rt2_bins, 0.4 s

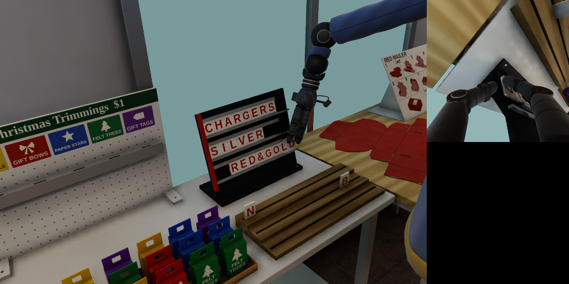R 724 -437 92, 3 39 -92, -50 80 32, 30, tips 0 -12 177, 15 19 178, -15 62 178. Camera 78 490 627, 69 -58 -43, -67 -74 -9

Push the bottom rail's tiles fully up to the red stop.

0 120 127 126 103 82 147 205 128 128 128 128 128 128 128 128 128
